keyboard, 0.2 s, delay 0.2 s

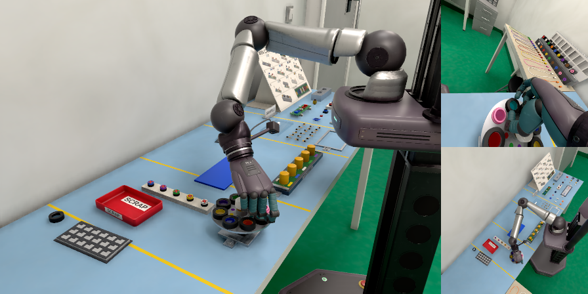R 89 456 645, 8 100 -5, 39 -8 -92, 17, tips 18 24 108, 18 69 108, 6 45 63, -10 43 56, -22 42 51. Base. Camera 517, 0 41 91, 100 0 0

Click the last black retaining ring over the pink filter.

> z12 thumb -1 0 -2 middle 0 1 5 ring 0 -1 4 little 0 0 3
